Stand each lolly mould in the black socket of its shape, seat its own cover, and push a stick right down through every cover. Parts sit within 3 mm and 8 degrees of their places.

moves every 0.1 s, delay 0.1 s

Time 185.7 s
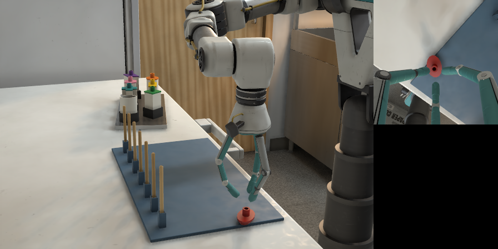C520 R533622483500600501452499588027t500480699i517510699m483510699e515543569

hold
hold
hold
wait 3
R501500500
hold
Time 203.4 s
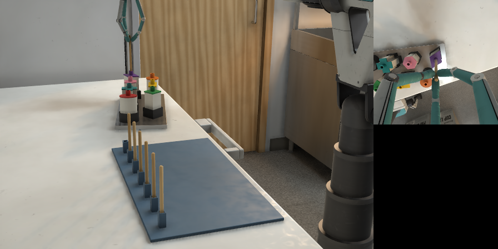C520 R448579704500600500554500584005t500492699i508504699m492504699e536521687

hold
R503509498
R503521498499501500500
R503535498
R503543499
R503547499500500501500
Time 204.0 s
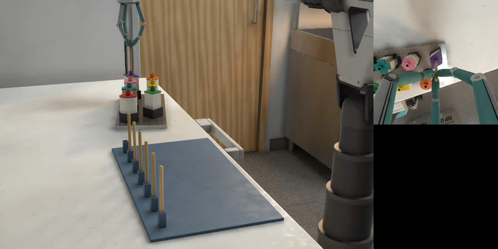C520 R448584703500600500555500584005t500492699i508504699m492504699e537522687

R503546499
R503538499
R502528499
R502516499
hold
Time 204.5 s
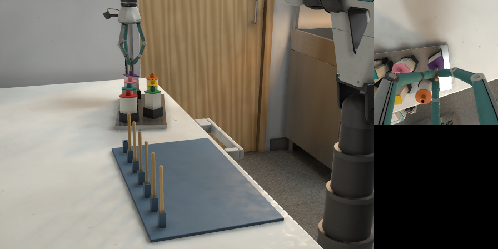C520 R448601703500600500554500584005t500492699i508504699m492504699e538528689

hold
hold
hold
R501499499
hold
hold
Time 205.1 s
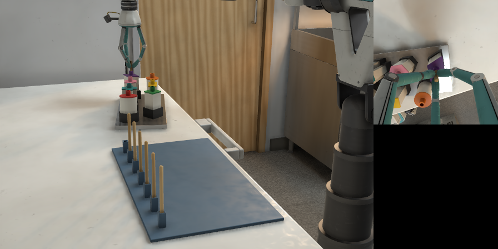C520 R448603703499600500555501584005t500492699i508504699m492504699e538528689

R501498499t500501500i497500500m502500500
Ri499500500m501500500
Rt500499500i501500500m499500500
Rt500498500m499500500
Rt500498500i502501500m498501500
Rt500497500i502501500m498501500
Rt500494500i504503500m496503500
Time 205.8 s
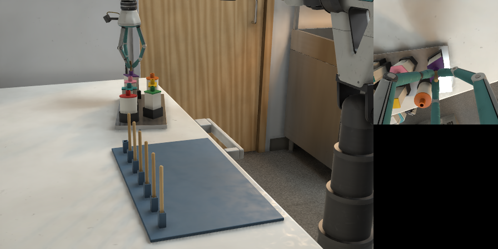C520 R448603703500600500554500584009t500490700i510505700m490505700e538528688

hold
hold
hold
R502497499
R502488499
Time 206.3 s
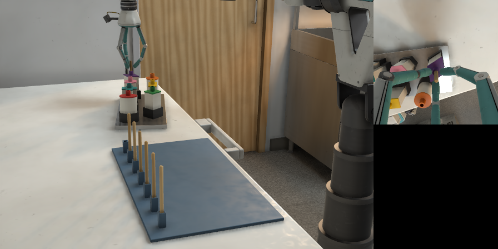C520 R448603703500600500554501584019t500484700i514508700m486508700e538528688

R502477498
R503468491
R504464482
R506469464e501491502
R507476446e503493503
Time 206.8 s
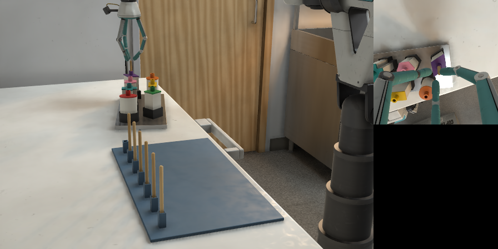C520 R448593699499600500555501584019t500484700i514508700m486508700e539525689

R508485433
R509492426
R510495425
R510498424
R510498424
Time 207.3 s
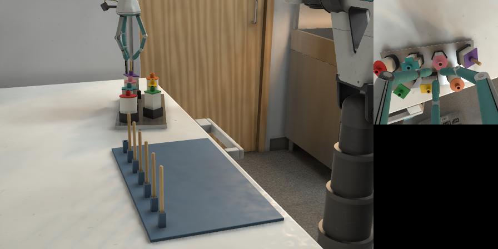C520 R451590675499600500555500584019t500484700i514508700m486508700e540524690

R510498424
R510498424
R510498425
R510498424e479500481
R509498424e476500477
